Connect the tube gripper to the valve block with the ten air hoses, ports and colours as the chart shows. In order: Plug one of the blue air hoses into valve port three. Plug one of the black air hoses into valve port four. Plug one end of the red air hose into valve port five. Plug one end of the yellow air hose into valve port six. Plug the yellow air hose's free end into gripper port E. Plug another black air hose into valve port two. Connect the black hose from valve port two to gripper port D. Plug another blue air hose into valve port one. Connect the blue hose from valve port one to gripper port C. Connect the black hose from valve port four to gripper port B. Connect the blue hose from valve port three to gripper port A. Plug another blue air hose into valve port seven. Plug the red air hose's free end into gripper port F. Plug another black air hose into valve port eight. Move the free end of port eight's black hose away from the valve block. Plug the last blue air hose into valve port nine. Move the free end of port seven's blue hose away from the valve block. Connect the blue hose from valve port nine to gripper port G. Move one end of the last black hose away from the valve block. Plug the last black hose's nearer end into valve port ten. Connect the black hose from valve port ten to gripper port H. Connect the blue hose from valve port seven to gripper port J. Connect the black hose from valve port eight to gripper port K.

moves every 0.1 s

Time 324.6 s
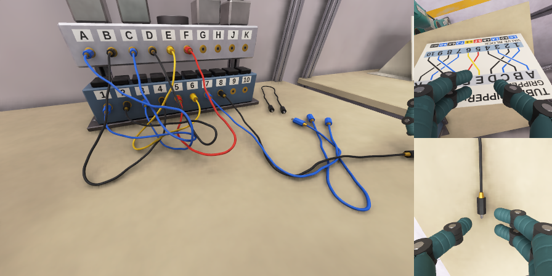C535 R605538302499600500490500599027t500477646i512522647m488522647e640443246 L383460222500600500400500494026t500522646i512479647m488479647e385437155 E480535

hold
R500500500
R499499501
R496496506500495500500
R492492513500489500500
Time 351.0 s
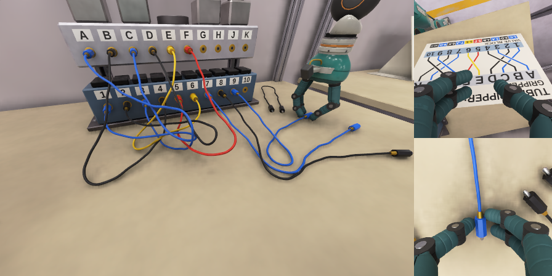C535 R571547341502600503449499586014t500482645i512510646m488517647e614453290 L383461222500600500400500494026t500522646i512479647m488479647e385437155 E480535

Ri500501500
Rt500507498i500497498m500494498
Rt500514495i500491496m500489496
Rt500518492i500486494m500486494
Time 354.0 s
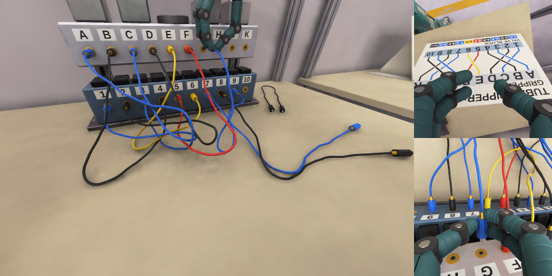C535 R504506344475597493414474457007t500486645i512508647m488511645e579447304 L383460222500600500400500494026t500522646i512479647m488479647e385437155 E480535

R498507509t500515493i500486494m500490496
R500502503t500511495i500489495m500492497
hold
R500500500
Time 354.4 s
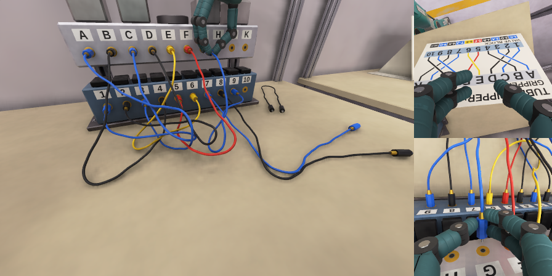C535 R503508346475597494414475457007t500486644i512508647m488511645e577448305 L383460222500600500400500494026t500522646i512479647m488479647e385437155 E480535

Rt500512495
hold
hold
hold
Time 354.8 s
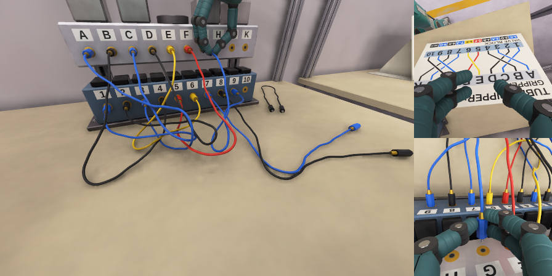C535 R503508347475597494413475457007t500486645i512508647m488511645e577448305 L383460222500600500400500494026t500522646i512479647m488479647e385437155 E480535

hold
hold
R498500503500501500500
R497500505499502500500
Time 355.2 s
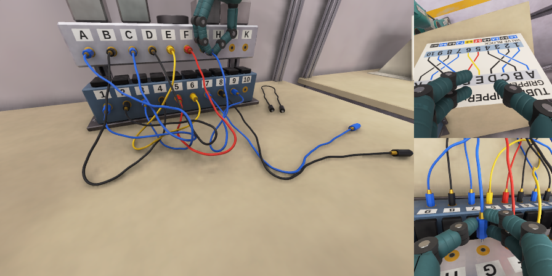C535 R503508347475597494413475457007t500486645i512508647m488511645e577449305 L383460222500600500400500494026t500522646i512479647m488479647e385437155 E480535

R496499506499502500500
R496499506500502500500
R497499506
R498500505500501500500
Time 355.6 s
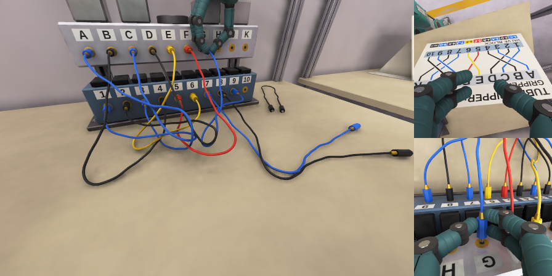C535 R501508350475597494412474460007t500486645i512508647m488511645e574449305 L383460222500600500400500494026t500522646i512479647m488479647e385437155 E480535

R498499505
R498498506t500513495i500488495
R498498508t500515494i500487494m500490496
R498499509t500516492i500485493m500489495
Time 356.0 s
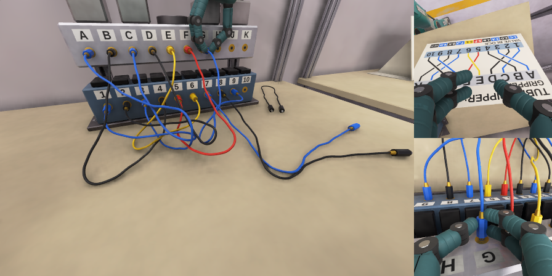C535 R500507351475597493412474460007t500486645i512508647m488511645e571450306 L383460222500600500400500494026t500522646i512479647m488479647e385437155 E480535

R497499510t500517492m500488495
R497499511
R497498513
R497498512
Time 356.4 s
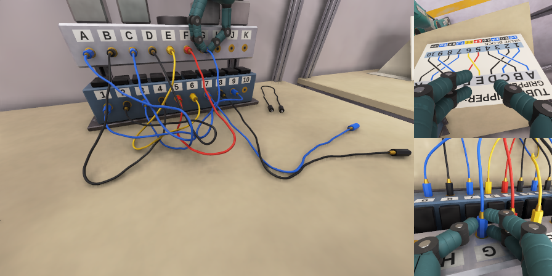C535 R500507353475597492412474460007t500486644i512509647m488511646e569451306 L383460222500600500400500494026t500522646i512479647m488479647e385437155 E480535

R497498512
R497497512
hold
hold
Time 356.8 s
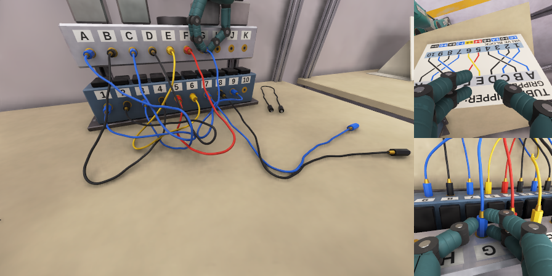C535 R500507353476597492412474460007t500486644i512509647m488511646e568451307 L383460222500600500400500494026t500522646i512479647m488479647e384437156 E480535

hold
hold
R498499508
R499500503
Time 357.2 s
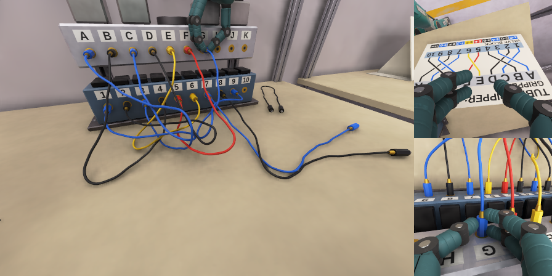C535 R500507353476597492412475460007t500486644i512509647m488511646e568451307 L383460222500600500400500494026t500522646i512479647m488479647e384437156 E480535

R500500500
R501501497
Rt500512495i500490495m500493497
Rt500502499i500501499m500501500
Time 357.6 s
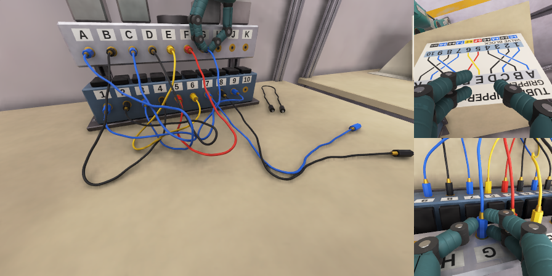C535 R500507352475597494412474460007t500486645i512508646m488511646e572450305 L383460222500600500400500494026t500522646i512479647m488479647e385437155 E480535

R500500498t500495501i500509500m500507501
Rt500494501i500510500m500507501
Rt500494501i500509501m500506501
R500500500t500497500i500504500
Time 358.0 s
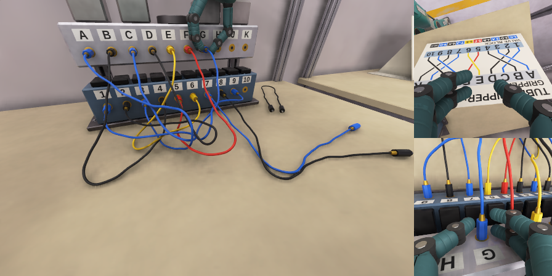C535 R500507351475597494412474460020t500481645i512518646m488518647e572450306 L383460222500600500400500494026t500522646i512479647m488479647e385437155 E480535

Rt500499500i500501500m500501500
Rt500501500
hold
R500498500
R502494495e505492498
R505488489
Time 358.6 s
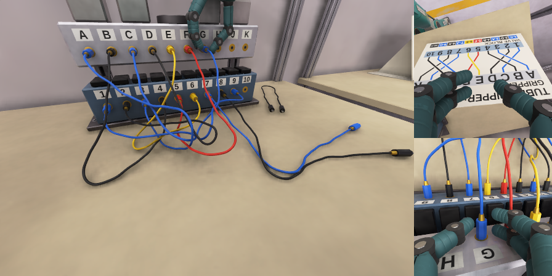C535 R501506350475597494412474460021t500480645i512519646m488518647e573448305 L383460222500600500400500494026t500522646i512479647m488479647e385437155 E480535

R510484483500504500500
R515481480500510500500
R520487484500519499500
R523494492499527498500t500499500
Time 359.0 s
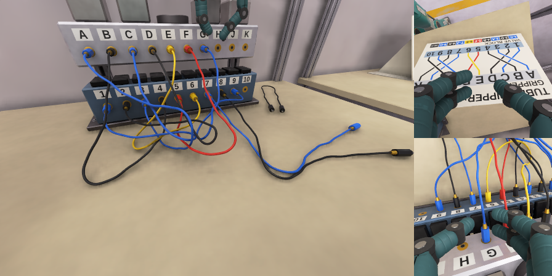C535 R507499343475597499407475475021t500481645i512519646m488518647e584442302 L383460222500600500400500494026t500522646i512479647m488479647e385437155 E480535

R525500498499532498500e522488489
R527503502499536497500
R527504503498537497500
R527505503498538498500i500501500m500501500
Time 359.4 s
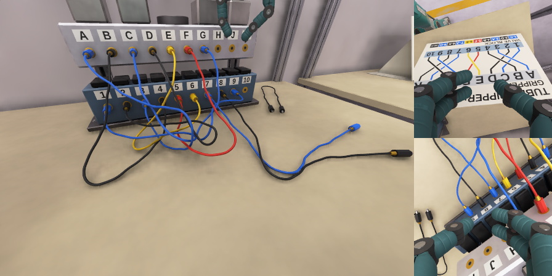C535 R519500344480598509406479526022t500480646i512519646m488518647e593439297 L383461222500600500400500494026t500522646i512479647m488479647e385437155 E480535

R527504504499538498500
R528505504498538498500e509492493
R527505504497538498500
R527505504497539498500
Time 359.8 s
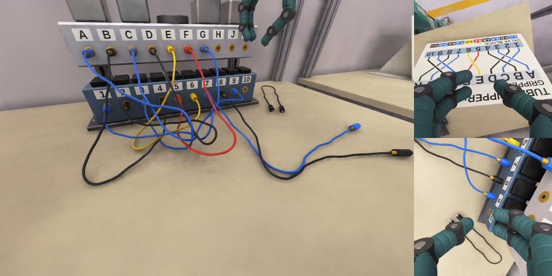C535 R531502346490598515435482574023t500480645i512520647m488519647e598436294 L383460222500600500400500494026t500522646i512479647m488479647e385437155 E480535

R526505504498538499500
R526505505498538499500
R526506504497538499500
R525506504497538500500t500499500i500501500m500501500e503499498
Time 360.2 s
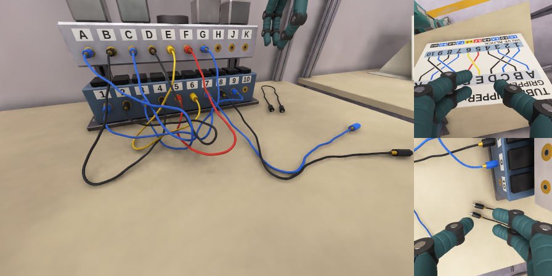C535 R543505348500599514486486598023t500480645i512520647m488519647e600436293 L383460222500600500400500494026t500522646i512479647m488479647e385437155 E480535

R524507504497538500500e502498498
R522507504498538501500e502500499
R521508504498538501500e503502499
R520508504498538501500t500499500e503504500
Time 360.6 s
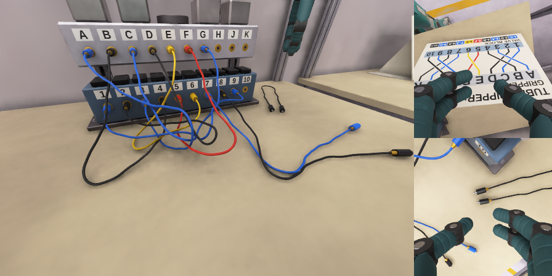C535 R553508350505600508543491590025t500479646i512520647m488520647e602436292 L383460222500600500400500494026t500522646i512479647m488479647e385437155 E480535

R518510503498537502500e503504500
R516512503498537502500e502503500
R512512503499536502500
R507513501499532502500m500501500
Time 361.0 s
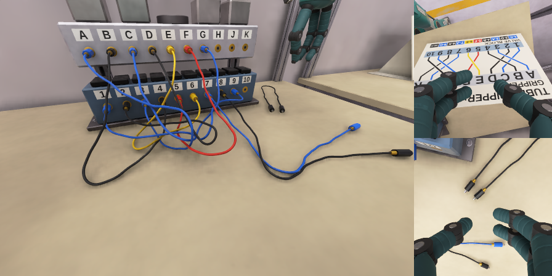C535 R560513351505600502584495554025t500478646i512521647m488520647e602438292 L383460222500600500400500494026t500522646i512479647m488479647e385437155 E480535

R503510501500525502500
R500509501500518501500
R498508500500514501500
R497509500500514501500
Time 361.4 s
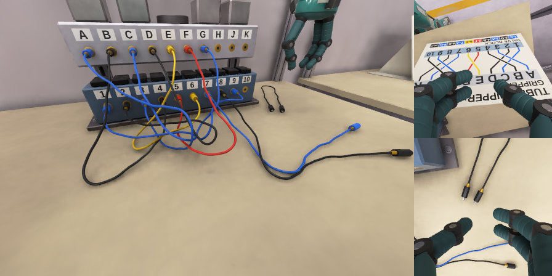C535 R560517351503600500597497525026t500478646i512521647m488521647e603440293 L383460222500600500400500494026t500522646i512479647m488479647e385437155 E480535

R496515500500520501500
R496523500500526502500i500501500e495504504
R496530500501525502500
R497532500501519501500
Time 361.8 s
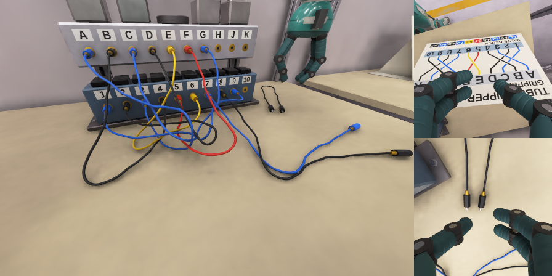C535 R558527351500600500600500490026t500478646i512521647m488521647e601442295 L383460222500600500400500494026t500522646i512479647m488479647e385437155 E480535

R498529499500511500500
R499521500
R500511500
hold
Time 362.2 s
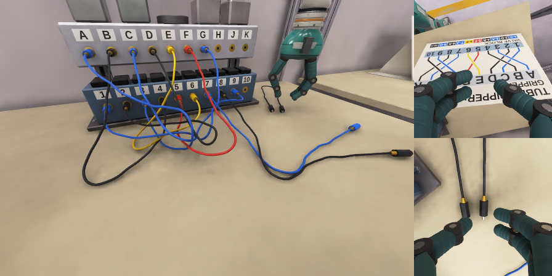C535 R558536351500600500598500481026t500478646i512521647m488521647e599446297 L383460222500600500400500494026t500522646i512479647m488479647e385437155 E480535

hold
R501505502500502501500
R501512503500504501500t500501500i500499500m500499500
R501519504500504500500t500504499i500497499m500496499
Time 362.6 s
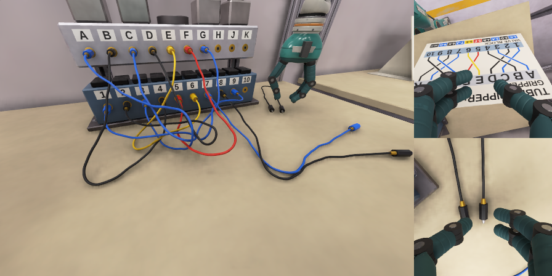C535 R558539352499600500597501478026t500478646i512521647m488521647e599448297 L383460222500600500400500494026t500522646i512479647m488479647e385437155 E480535

R501523504500504500500t500503500i500497500m500497500
R501521502t500505499i500496499m500496499
R500514501t500500501i500499500m500499500
R500507500t500499500
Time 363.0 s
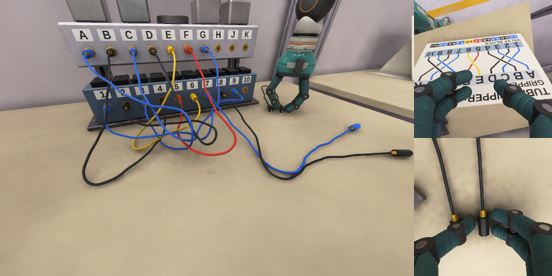C535 R558547353499600500597501474018t500483645i512518646m488517646e597452299 L383460222500600500400500494026t500522646i512479647m488479647e385437155 E480535

Rt500502501i500497501m500497501
Rt500503501
Ri500496501m500496501
Rt500505500i500495500m500495500
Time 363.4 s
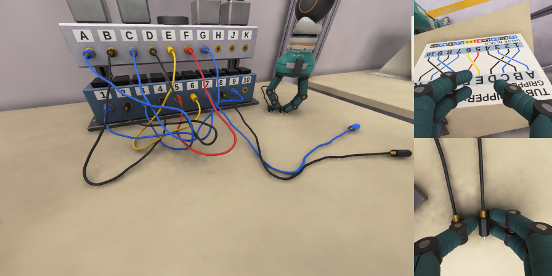C535 R558547353499600500597501474014t500484646i512515647m488515647e597453300 L383461222500600500400500494026t500522646i512479647m488479647e385437155 E480535

Rt500506500i500495500m500494500
Rt500501500i500494500m500494500
Rt500505498i500497499m500497499
Rt500512494i500492496m500492496
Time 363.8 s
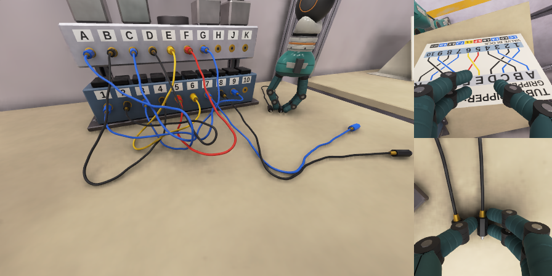C535 R558547353499600501597501474010t500485646i512512647m488512647e597453300 L383461222500600500400500494026t500522646i512479647m488479647e385437155 E480535

Rt500520490i500488494m500488494
Rt500520490i500486494m500486494
hold
hold
hold
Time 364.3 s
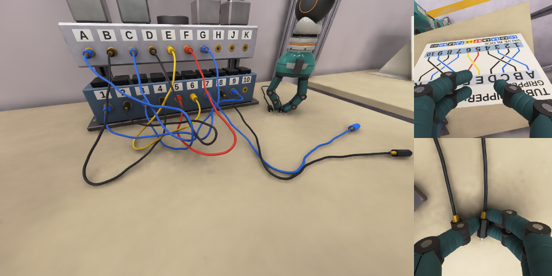C535 R558547353499600500597501474007t500488645i512512646m488511646e597453299 L383460222500600500400500494026t500522646i512479647m488479647e385437155 E480535

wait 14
R500496499
R501487500500499500500e501490498
R507474502500494500500t500515493i500488495m500488495
R516467503500487500500t500512495i500491496m500490496
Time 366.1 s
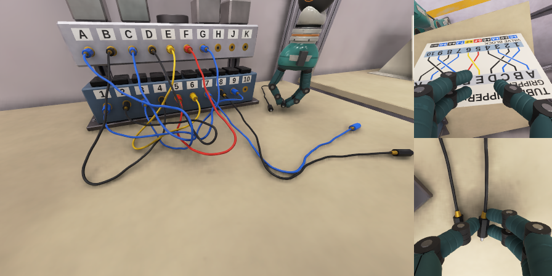C535 R560541353499600500598501478007t500488645i512512646m488512646e598449298 L383460222500600500400500494026t500522646i512479647m488479647e385436155 E480535

R528470506499477500500
R538480508499469500500
R544491509499465500500t500514494i500490496
R545498510500463500500t500516493i500488495m500488495
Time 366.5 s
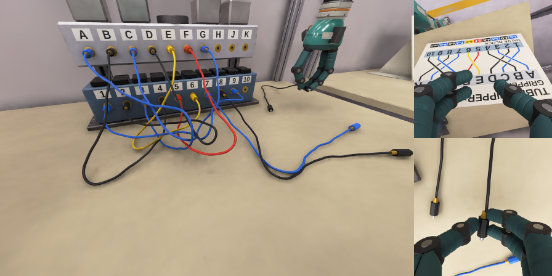C535 R575531357499600500598501521007t500488645i512512646m488512646e606448293 L383460222500600500400500494026t500522646i512479647m488479647e385437155 E480535

R544507510500463499500t500517492i500487495m500487495e509508496
R542516509500465499500t500518491i500486494m500486494e505511499
R533526507500473500500
R523532505500481500500
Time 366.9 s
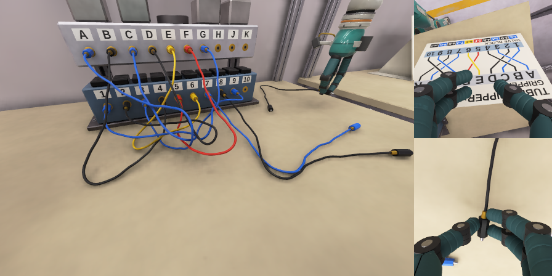C535 R592538361500600499576501564007t500488645i512512646m488512646e609453293 L383460222500600500400500494026t500522646i512479647m488479647e385437155 E480535

R511530502500489499500t500515493i500488495m500488495
R503521501t500512495i500491496m500490496
R500510500501500500500t500508497i500494498m500494498
Rt500500499i500501499m500501499
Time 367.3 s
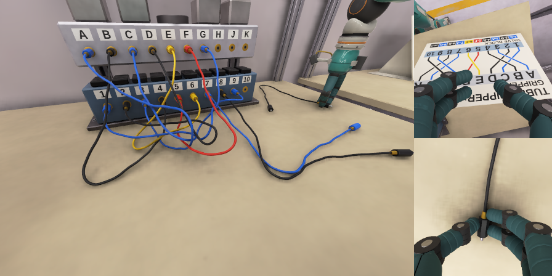C535 R595547361500600500570500572007t500488645i512512646m488512646e608458294 L383460222500600500400500494026t500522646i512479647m488479647e385437155 E480535

Rt500494500i500505500m500505500
Rt500493501i500506501m500506501
R500502500t500493501i500506501m500506501
Rt500494501
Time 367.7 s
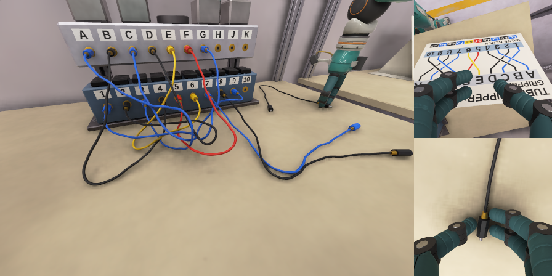C535 R595547361500600500570500571016t500483645i512516646m488516646e609458294 L383460222500600500400500494026t500522646i512479647m488479647e385437155 E480535

Rt500495501i500504501m500505501
R500502499t500495501i500505501m500505501
R501497499m500505501
R502492498t500494501i500506501m500506501
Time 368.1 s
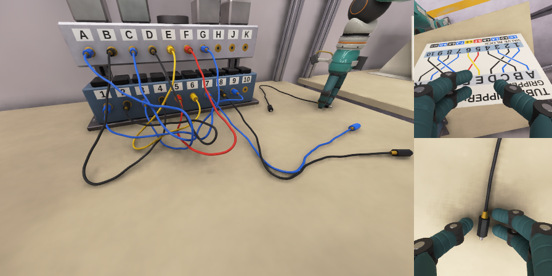C535 R596546361500600500570500571025t500478645i512520647m488520647e609458294 L383460222500600500400500494026t500522646i512479647m488479647e385437155 E480535

R503483497t500498500i500502500m500502500
R504478495t500501500
R503481496i500499500
R502487497i500499500m500499500
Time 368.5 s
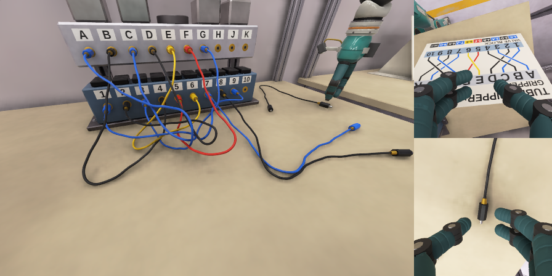C535 R597539360500600500570500571028t500477646i512522647m488522647e612454291 L383460222500600500400500494026t500522646i512479647m488479647e385437155 E480535

R501493499
hold
hold
hold
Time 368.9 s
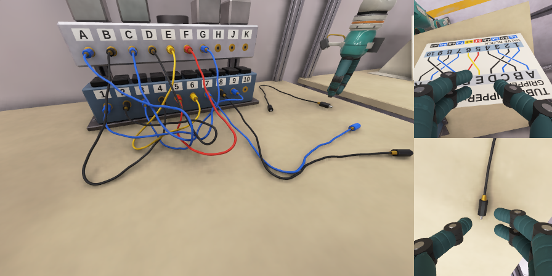C535 R597537359500600500570500571027t500478646i512522647m488522647e613453290 L383460222500600500400500494026t500522646i512479647m488479647e385437155 E480535

R494498499500504500500
R486495498500509500500e496493502
R475490497500515500500e493489503
R465486495500520500500
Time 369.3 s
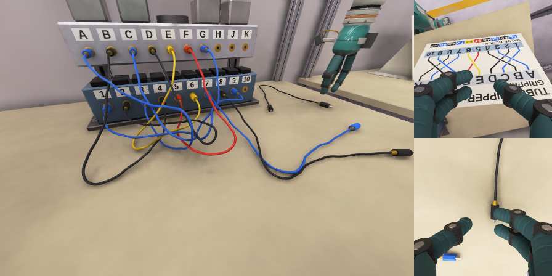C535 R589533358500600500581500558027t500478646i512522647m488522647e611450291 L383460222500600500400500494026t500522646i512479647m488479647e385437155 E480535

R456484494500526500500
R451484493500530500500
R447486493500532500500
R447489492500532500500e478488510
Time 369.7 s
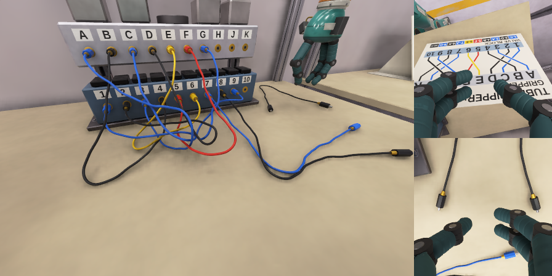C535 R567527355500600500599500517027t500478646i512522647m488522647e606446293 L383460222500600500400500494026t500522646i512479647m488479647e385437155 E480535

R450496492500530500500e475491512
R456503494500526500500e477496511
R469514496500518501500e482503510 L500500500
R482521498500511501500
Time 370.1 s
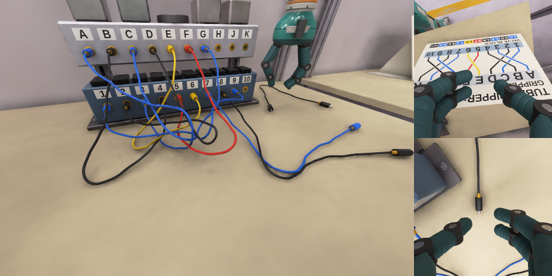C535 R551530352500600500599500484027t500478646i512522647m488522647e596443298 L383460222500600500400500494026t500522646i512479647m488479647e385437155 E480535

R493521499
R498518499
R500510500500500500500
hold
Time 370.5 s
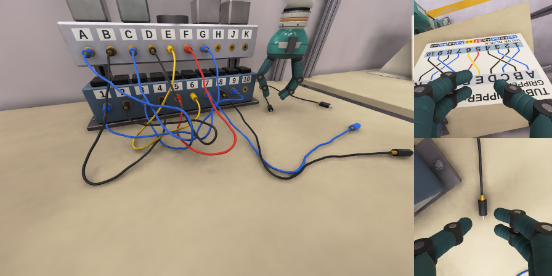C535 R550536352500600500598500481027t500478646i512522647m488522647e594447300 L383460222500600500400500494026t500522646i512479647m488479647e385437155 E480535

hold
hold
R500506502
R501513504t500501500i500499500m500499500
R501520505t500504499i500496499m500496499
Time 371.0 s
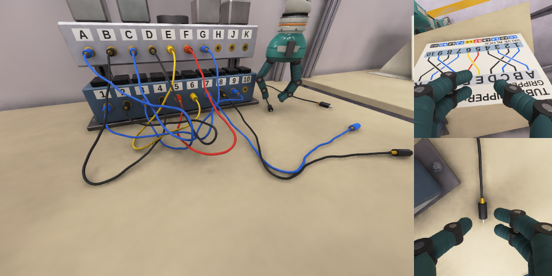C535 R550539353500600500598500481027t500478646i512522647m488521647e593449300 L383460222500600500400500494026t500522646i512479647m488479647e385437155 E480535

R500523505t500503500i500497500m500497500
R500520503t500506499i500496499m500495499
R500514501t500501500i500499500m500499500
R500508500
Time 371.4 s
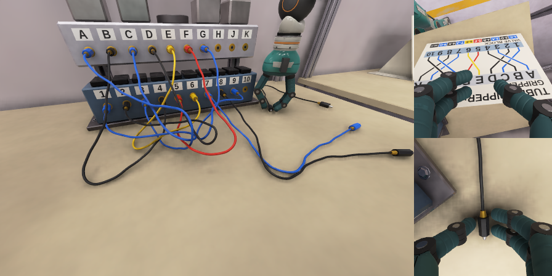C535 R550547354500600500598500481017t500483645i512518646m488517646e591454302 L383460222500600500400500494026t500522646i512479647m488479647e385437155 E480535

R501505499t500498501
Rt500503501i500496501m500496501
hold
Rt500504500
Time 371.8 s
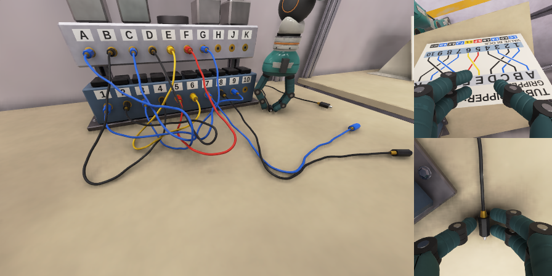C535 R550547354500600500598500481015t500484646i512516647m488516647e591454302 L383460222500600500400500494026t500522646i512479647m488479647e385437155 E480535

Rt500505500i500495500m500495500
Rt500505500i500495500m500494500
Rt500499500i500498500m500499500
Rt500507497i500495498m500495498
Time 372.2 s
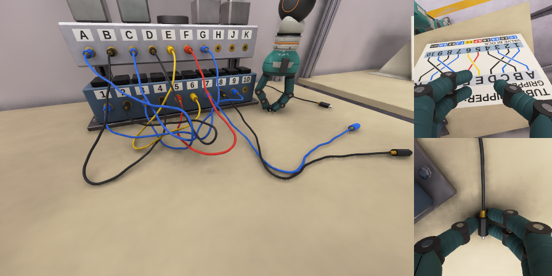C535 R550546355500600500598500481010t500486646i512514647m488513647e591454302 L383460222500600500400500494026t500522646i512479647m488479647e385437155 E480535

Rt500514493i500489495m500490495
Rt500520491i500486494m500486494
Rt500518491
Rt500517492
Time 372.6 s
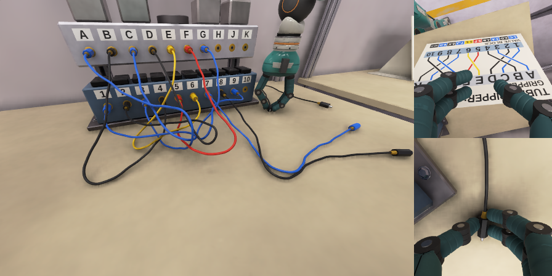C535 R550547354500600500598500481007t500488644i512512646m488512646e591454302 L383460222500600500400500494026t500522646i512479647m488479647e385437155 E480535

hold
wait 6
R501497499
R501487498500498500500
R503471495500493500500t500514493i500489495m500488495e509481492
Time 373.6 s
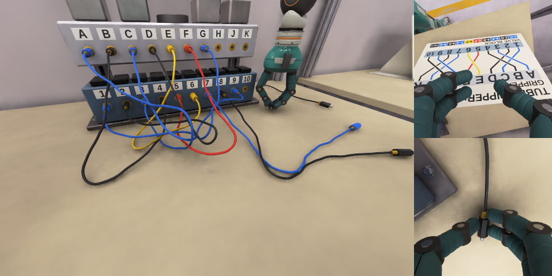C535 R550543354500600500599500484007t500488644i512512646m488512646e592452301 L383460222500600500400500494026t500522646i512479647m488479647e385436155 E480535

R508462488499486500500t500511496i500491497m500491497e515475488
R514462479499476500500
R519468471499468499500t500512494i500490496m500490496
R520467469500464500500t500515493i500488495m500488495
